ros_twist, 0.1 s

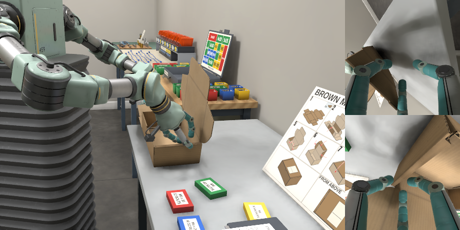R 599 -109 90, 44 44 -78, -39 88 28, 29, tips 0 -29 146, 17 10 146, -16 11 146. L 432 226 52, 32 -72 -62, -25 56 -79, 48, tips 0 32 147, 27 -16 147, -28 -16 147. Base. Camera 703 -1127 478, -14 95 -29, 99 15 2

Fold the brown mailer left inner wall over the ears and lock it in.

right_twist: {linear: {x: -0.084, y: 0.113, z: 0.064}, angular: {x: -0.55, y: 0.36, z: 0.20}}
right_gripper: {position: 0.039}
right_thumb: {thumb_x: 0.000, thumb_y: 0.020, thumb_z: 0.004}
right_index: {index_x: 0.000, index_y: 0.000, index_z: 0.000}
right_middle: {middle_x: 0.000, middle_y: 0.000, middle_z: 0.000}
left_twist: {linear: {x: 0.000, y: 0.000, z: 0.000}, angular: {x: 0.00, y: 0.00, z: 0.00}}
left_gripper: {position: 0.048}
left_thumb: {thumb_x: 0.000, thumb_y: 0.000, thumb_z: 0.000}
left_index: {index_x: 0.000, index_y: 0.000, index_z: 0.000}
left_middle: {middle_x: 0.000, middle_y: 0.000, middle_z: 0.000}
cmd_vel: {linear: {x: 0.000, y: 0.000}, angular: {z: 0.00}}
